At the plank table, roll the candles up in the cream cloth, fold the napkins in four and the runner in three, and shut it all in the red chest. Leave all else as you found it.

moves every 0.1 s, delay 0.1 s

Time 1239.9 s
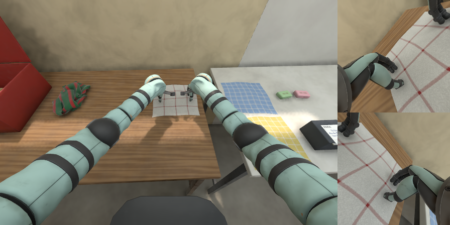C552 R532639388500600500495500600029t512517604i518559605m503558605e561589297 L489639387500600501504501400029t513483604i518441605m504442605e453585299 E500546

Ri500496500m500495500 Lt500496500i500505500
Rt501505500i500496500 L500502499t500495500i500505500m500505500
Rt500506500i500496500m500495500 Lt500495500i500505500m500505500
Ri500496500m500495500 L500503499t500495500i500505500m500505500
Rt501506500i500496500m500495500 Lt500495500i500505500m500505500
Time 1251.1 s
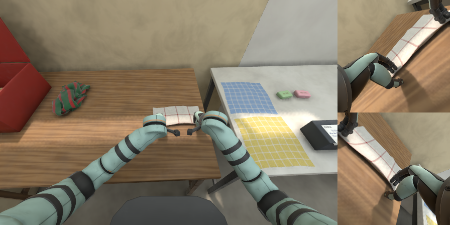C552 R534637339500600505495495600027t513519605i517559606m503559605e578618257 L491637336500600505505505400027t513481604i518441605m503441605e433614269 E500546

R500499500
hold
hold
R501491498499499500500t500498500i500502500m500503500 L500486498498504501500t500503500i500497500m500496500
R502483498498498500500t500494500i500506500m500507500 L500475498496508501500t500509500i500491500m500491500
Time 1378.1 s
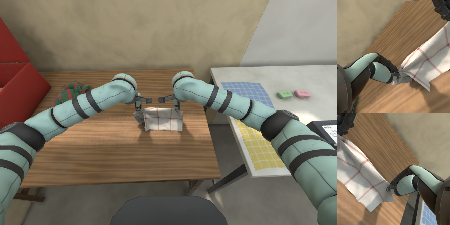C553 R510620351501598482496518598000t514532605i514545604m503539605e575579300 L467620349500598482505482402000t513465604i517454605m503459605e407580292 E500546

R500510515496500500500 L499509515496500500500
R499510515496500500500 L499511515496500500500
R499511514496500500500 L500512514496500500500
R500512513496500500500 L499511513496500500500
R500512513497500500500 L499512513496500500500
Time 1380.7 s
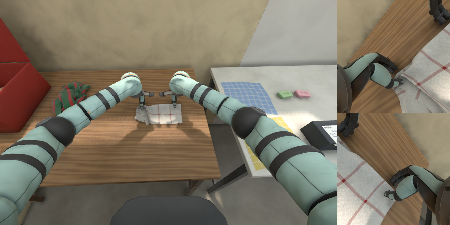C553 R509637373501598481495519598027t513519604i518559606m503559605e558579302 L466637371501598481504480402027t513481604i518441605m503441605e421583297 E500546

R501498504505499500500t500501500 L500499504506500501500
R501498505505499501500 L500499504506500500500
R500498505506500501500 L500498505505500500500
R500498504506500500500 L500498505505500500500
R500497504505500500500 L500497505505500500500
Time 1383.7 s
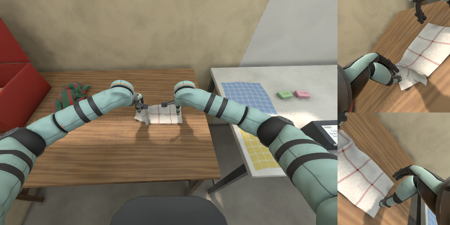C552 R512629360501600499495501600070t512498605i518580606m503580605e577584297 L468626353499600493485493401007t513471604i518452605m503451605e404583289 E500546

R503512499501500501500 L506507491498508500500t500499500i500501500m500501500
R502512499 L506508492499508500500t500496499i500503499m500502500
R501511498 L505511493499507500500t501491497i500506498m500504499
R501510498 L504512495499504500500t501485494i499510496m500505497
R501507499 L502511498t499503501i500497501m500499500
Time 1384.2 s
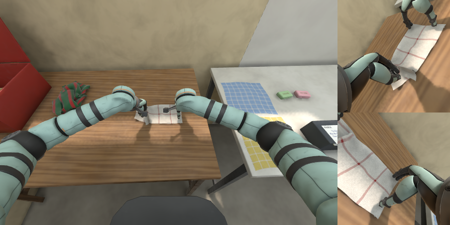C552 R513636359500600499495501600070t512498605i518580606m503580605e577587295 L470632349497599490471490405000t513465603i518456604m503454604e404586287 E500546

R500503499 L501508499
R500501499
hold
hold
hold
hold
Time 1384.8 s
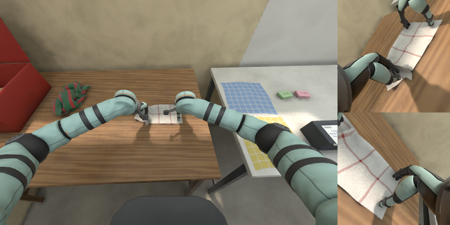C552 R513638360500600500495500600070t512498605i518580606m503580605e576588295 L471635349497599490471489405003t512469604i518453605m503453605e405587287 E500546

hold
R500498500 L500498500
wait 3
R501499499
R501501499
R501503499
R500503499
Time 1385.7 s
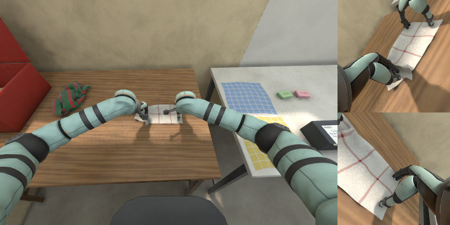C552 R513639360500600500495500600070t512498605i518580606m504581605e576588295 L471635349497599490471490405003t512469604i518453605m503453605e405587287 E500546

R500504498
hold
Ri500501499m500500501 L501499500
hold
hold
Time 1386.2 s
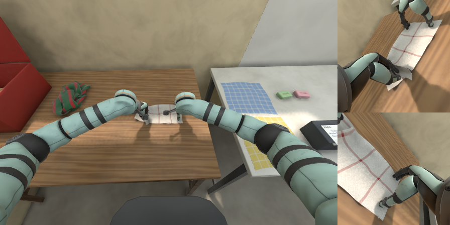C552 R513639360500600500495500600071t512498604i518581605m503581605e576588295 L471635350497599490471490405003t512469604i518453605m503453605e405587288 E500546

hold
R501504499 L501504500501501500500
Rt501500500i500500501 L502509500
Rt501501500m500500502 L502507500
L503503500
Ri500499500 L502501500
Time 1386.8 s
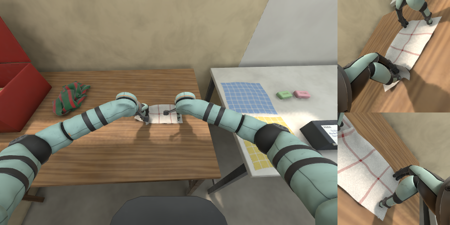C552 R513639361500600501495499600071t512497604i518581606m503581605e576588295 L472638350497600491470490405004t512469604i518453605m503453605e406589287 E500546

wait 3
Rm501501501
hold
L500500501
Rm500501501
L501499500
Rt501502501
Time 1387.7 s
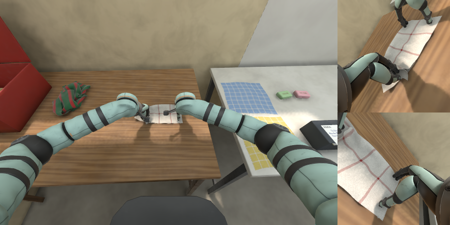C552 R513639361500600501495499600070t513497604i518581605m504581605e576588295 L472639350497600491470490405003t512469604i518453605m503453605e407589287 E500546

hold
Rm500502501 L500499500i500499501
L500500500
Rm500502500
L500501500
R500504499t501500500m500501500
Rt500504500i500497500m500499500
Rt500507501i500495501m500497501 L500501499
Li501497500
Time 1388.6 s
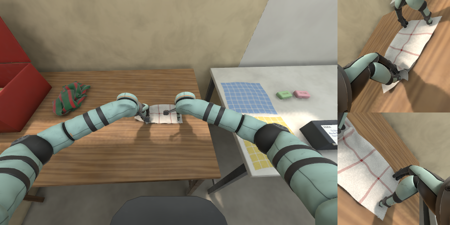C552 R513639361500600500495500600068t513498605i517579606m503581605e576588295 L472639350497600491470491405003t512469604i517454605m503453605e407589287 E500546

Rt500505500i500497500
Rt500502500i500499500m500498500
L499501499i500497501
L497500499
Rt500501500 L495501499
Ri500501500 L494501500
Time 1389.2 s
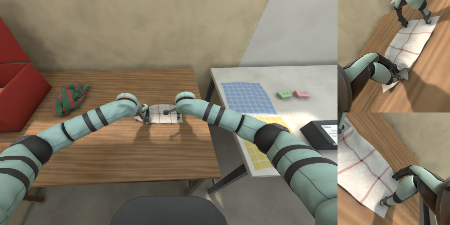C552 R513639361500600500495500600065t512500605i517577606m503580605e576588295 L471639350497600491470491405004t512469604i518452605m503453605e406589287 E500546

Rt501500500 L493501499
Rt500499500 L493501499i500498501
L493501499
L493501499
R501505498 L494501499
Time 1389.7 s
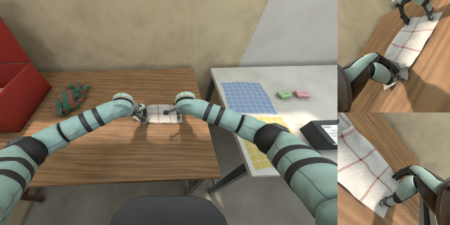C552 R513639361500600500495500600066t512500605i517577606m503580605e576588295 L468639350498600491470491405004t512469604i518452606m503453605e403588286 E500546

L494501499
L493501499
L493501500
L494501500i500499500
L494501499
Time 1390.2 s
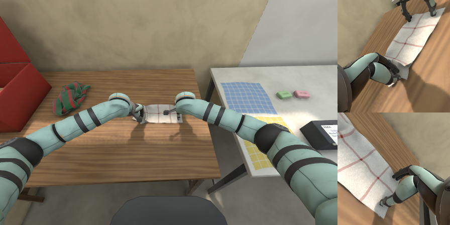C552 R513639361500600500495500600066t512500605i517578606m503580605e576588295 L464639350497600491470491405004t512469604i518452606m503453605e401587285 E500546

L494501499i499500500
L493501499
R501504499 L493501499
L494501499
L495501499
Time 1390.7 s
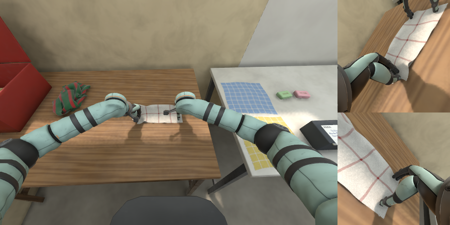C552 R513639361500600500495500600066t512500605i517578606m503580605e576588295 L461639350497600491470491405004t512469604i517453605m503453605e399587283 E500546

hold
Li501499500
L499501500
Li501499501
hold
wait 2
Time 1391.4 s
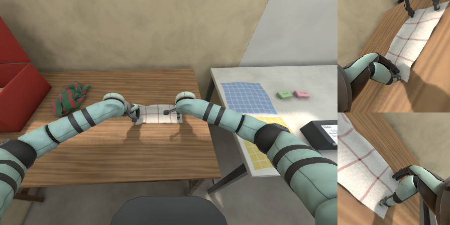C552 R513639361500600500495500600066t512500605i517578606m503580605e576588295 L460639350497600491470491405003t512469604i518453605m503453605e399587283 E500546

hold
Li500498500
hold
Li499498500
hold
hold
Li500498501
hold
Li500497501
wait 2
L500495499
L500488500
L498482502500497501500i501500500
L497480504501493500500i500502499
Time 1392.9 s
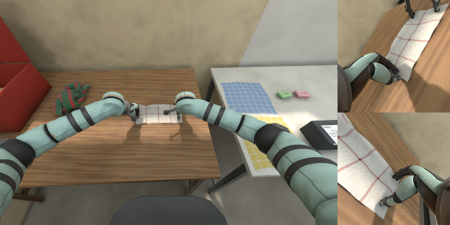C552 R513639361500600500495500600066t512499605i517578606m503580605e576588295 L460635350497600491471490405005t512469604i517450606m503453605e398585284 E500546

L496480508501489500500
L494482510502486500500
L493484511502485500500
L493484511502485500500
L494487509501488500500
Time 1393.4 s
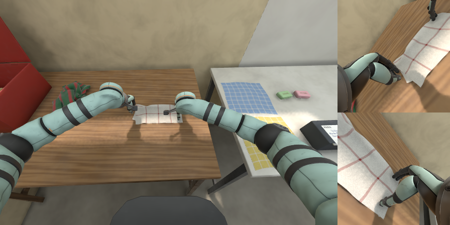C552 R513639361500600500495500600066t512499605i517578606m503580605e576588295 L456626356499600493494493400004t512469604i517453605m503453605e399582286 E500546

L496490506501492501500
L499494503501496501500
hold
hold
L500499499500500500500
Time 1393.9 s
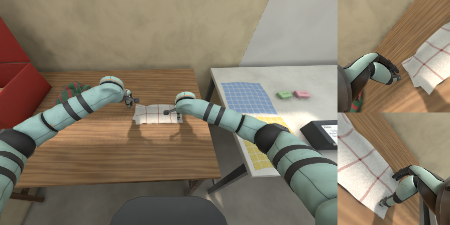C552 R513639361500600500495500600066t512499605i517578606m503580605e576588295 L455623358500600495505495400004t512469604i517453605m503453605e400581288 E500546

hold
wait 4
L501501498502498497500t500505500i500495500m500494500
L502503496503496494500t500511500i500489500m500489500
L503504494504495493500t501512500i500488500m500488500
L503506492505494492500
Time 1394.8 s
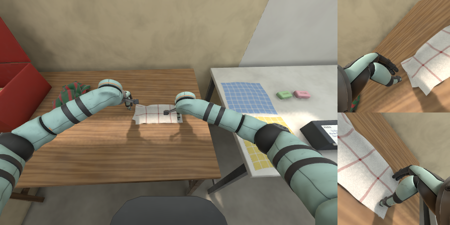C552 R513639361500600500495500600066t512499605i517578606m503580605e576588295 L455624357507600499510498400021t512477604i517444605m503444605e398583285 E500546

L503507492506493491500
L503507492506493491500
L504507492506494491500
L504507492506494491500
L504508492505494491500
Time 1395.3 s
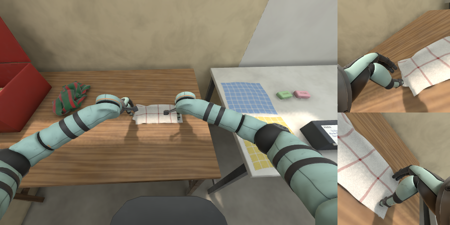C552 R513639361500600500495500600066t512499605i517578606m503580605e576588295 L457628353524596512523506403029t513482604i517440605m503440605e395591276 E500546

L504508492505494491500
L503507493505493491500
L503506493505494491500
L503506494504495494500
L502505496503497496500
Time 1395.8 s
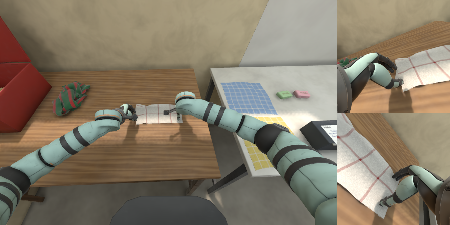C552 R513639361500600500495500600066t512499605i517578606m503580605e576588295 L459633350537590524535510407029t513482604i517440605m503440605e396599267 E500546

L502508498502499498500
L501512499e502503498
L501511499e501502499
L501506499e501502499
L500503499e501501500
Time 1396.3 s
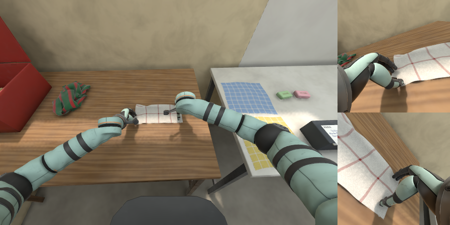C552 R513639361500600500495500600066t512499605i517578606m503580605e576588295 L460638349538589526536511407029t513482604i517440605m503440605e396601265 E500546

L500500500
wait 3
L501499500
L501500500
hold
L501500500
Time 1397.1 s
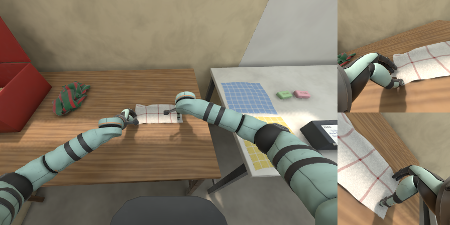C552 R513639361500600500495500600066t512499605i517578606m503580605e576588295 L460638349538589525536511407029t513482604i517440605m503440605e397601265 E500546

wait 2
Lt499500500
L501499499t499495500i500504500m500504500
L502500498t500490500i500510500m500510500
L502500498t500489500i500511500m500511500
L502500498t500493498i500504499m500502499
L502500498t501484494i500510496m500505498
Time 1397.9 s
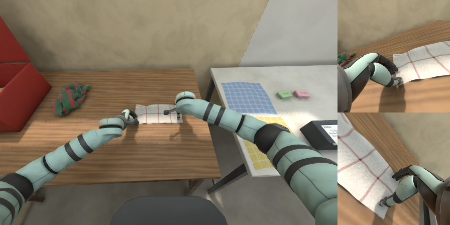C552 R513639361500600500495500600066t512499605i517578606m503580605e576588295 L460638349538589526536511407012t513473604i517449605m503448605e397601265 E500546

L502500497t503476490i499515494m500508497
L502500497
L502500498t502487494
L503499498t502493498i501508497m500502500
L503499498t501499500i501505498m500500501
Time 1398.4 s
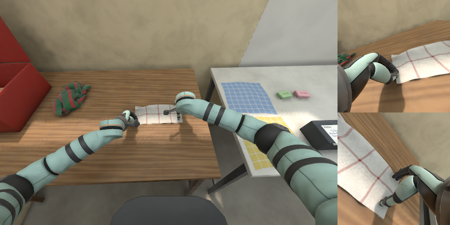C552 R513639361500600500495500600066t512499605i517578606m503580605e576588295 L461639348538589526536511407000t513459600i516454604m503455602e397602264 E500546

L502500498t501501501i501504499m500499501
Lt501502502i500502500m500499502
hold
hold
hold
Lt500501500
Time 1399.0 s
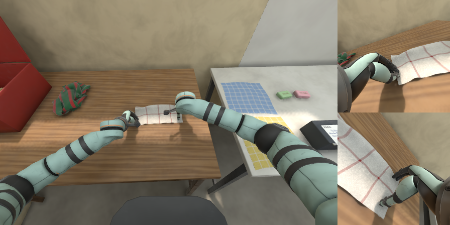C552 R513639361500600500495500600066t512500605i517578606m503580605e576588295 L461639347538589526536511407000t513463603i518454604m503454604e397602264 E500546

hold
Lt500503501i500501500m500499501
L502496500t500503501i500500501
L502488500t500503501
L500483502499501501500t500505501i500498500m500498501
L498482504497503504500i500498500m500498501
L498486505496504506500
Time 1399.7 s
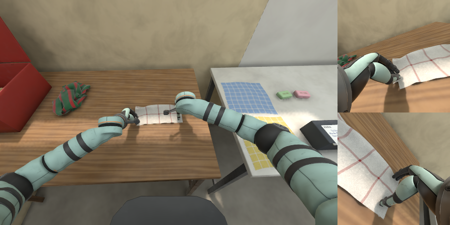C552 R513639361500600500495500600066t512499605i517578606m503580605e576588295 L461633348536590523534510406003t513468604i518453605m503452605e396599267 E500546

L499492504
Li500499500
hold
Lt500503500i500497500m500497500
R501496498 L502497501499503503500t500508500i500492500m500492500
R501486498 L504495502498507506500t500513500i500487500m500487500
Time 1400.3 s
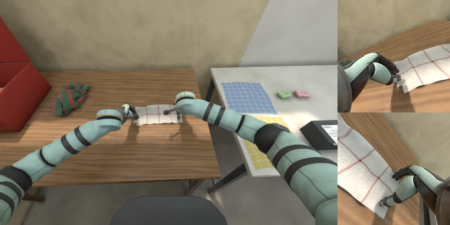C552 R513639360500600500495500600066t512499605i517578606m503580605e576588295 L461631349533592520531509405008t512471604i518450605m503450605e396597270 E500546

R502474498 L506493502497510509500t500517500i500483500m500487500
R504468495t500498500i500503500m500502501 L507492503497512510500t500514500m500487500
R511475487500496500500 L507491503497512510500i500492500m500491500
R519485479500492500500m500502500 L507491503496512511500
R524490476500491499500 L508492503496513511500
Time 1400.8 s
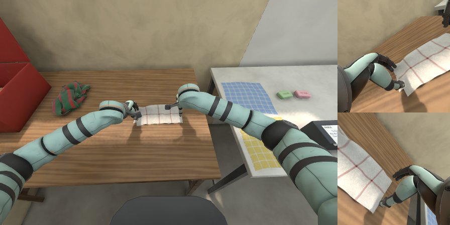C552 R517627356500600500491500600070t512498605i517581606m503580606e586585293 L463628350519598509509507401044t512489604i518432605m503433605e398590278 E500546

R525493475499491500500 L508492503496513511500
R525494475499491500500 L507492503496512511500
R524494475499491500500e532490485 L507493503497512509500
R524494475499491500500 L508496503498514506500
R524494475499491500500 L508498503500516502500
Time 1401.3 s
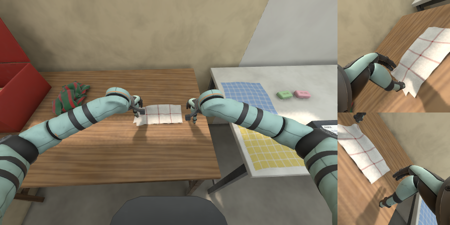C552 R529623343500600500474500597071t512497605i517581606m503581605e604581284 L467625352501600500484500401046t512490604i518432605m503431605e401584286 E500546

R524494475499491500500 L508499503500517500500
R524494474499491499500 L508500503500516500500
R524494475500491500500 L509500503500516499500
R523494476500491500500 L509500503500517499500
R519495480499493500500 L509500503500517500500
